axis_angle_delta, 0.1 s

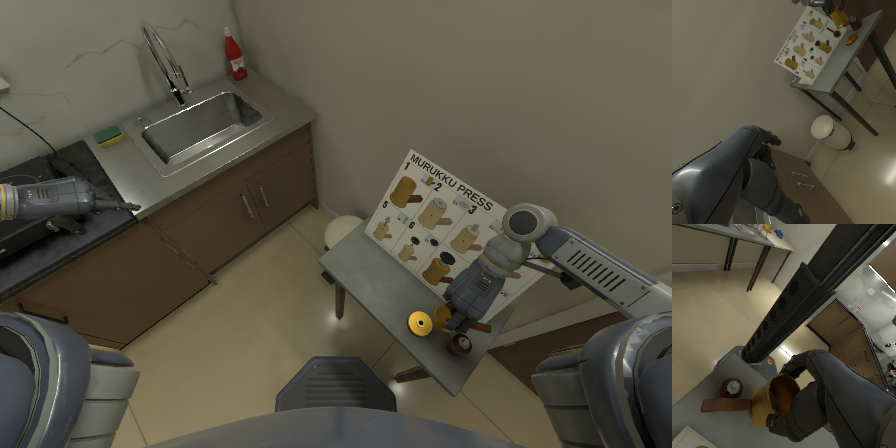R 255 -271 168, 0 0 -100, -76 65 0, 50, tips 15 14 124, 24 78 125, 6 79 126, -10 43 56, -22 42 51. L 422 490 283, 27 -1 -96, -43 89 -14, 72, tips 15 12 123, 15 -105 124, 6 -44 75, -9 -40 67, -22 -39 60. Base. Head 0 57. Camera 103 0 762, 54 0 -84, 0 -100 0

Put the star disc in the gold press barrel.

right position: 2.7 2.7 0.2; rotation: 0.00 0.01 -1.00 4.5; gripper: 3.5; thumb: 0.2 3.0 -0.7; index: -0.2 -1.6 -0.3; middle: 0.0 -1.3 -0.3; ring: 0.0 0.0 0.0; little: 0.0 0.0 0.0
left position: 0.0 0.0 0.0; rotation: -0.99 -0.14 -0.04 0.1; gripper: 7.2; thumb: 0.0 0.0 0.0; index: 0.0 0.0 0.1; middle: 0.0 0.1 0.0; ring: 0.0 0.0 0.0; little: 0.0 0.0 0.0
base: 0.0 0.0 0.0
